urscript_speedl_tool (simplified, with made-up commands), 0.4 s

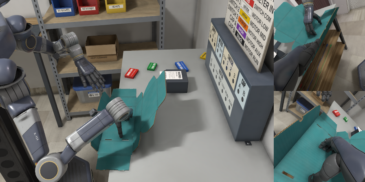R -103 798 784, 2 100 1, 1 -1 100, 85, tips 14 -4 124, 20 94 125, 3 96 124, -12 96 122, -28 95 107. L -287 733 1017, -5 100 -4, -74 -1 67, 29, tips 58 -102 75, 26 -140 102, 4 -152 104, -18 -145 97, -40 -123 86. Base. Camera 1614, -3 61 79, 100 4 0

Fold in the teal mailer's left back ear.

right: speedl(in_tool([0.000, 0.000, 0.000, 0.00, 0.00, 0.00]), a=5)
right: rq_move(70)
right: set_thumb([0.000, 0.000, 0.000])
right: set_index([0.000, 0.000, 0.000])
right: set_middle([0.000, 0.000, 0.000])
right: set_ring([0.000, 0.000, 0.000])
right: set_little([0.000, 0.000, 0.000])
left: speedl(in_tool([0.000, 0.000, 0.000, 0.00, 0.00, 0.00]), a=5)
left: rq_move(0)
left: set_thumb([-0.120, 0.270, 0.112])
left: set_index([-0.011, 0.068, 0.049])
left: set_middle([0.000, 0.108, 0.049])
left: set_ring([0.012, 0.081, 0.056])
left: set_little([0.025, 0.039, 0.038])
set_base([0.000, 0.000, 0.000])
